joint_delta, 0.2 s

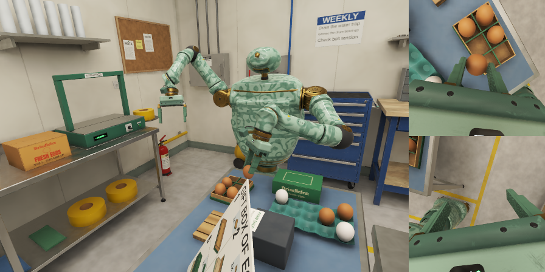R joints 10 146 -10 119 162 -50 172, 436 -364 247, 30 15 -94, 43 -90 0, 110. L joints 77 25 -60 99 103 -112 -130, 543 56 111, 22 -28 -93, -78 -62 0, 41. Torso joints 278. Base. Camera 1289 284 501, -83 -46 -31, -47 88 -6

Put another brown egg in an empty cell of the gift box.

L499478498472485507489498 B500500500
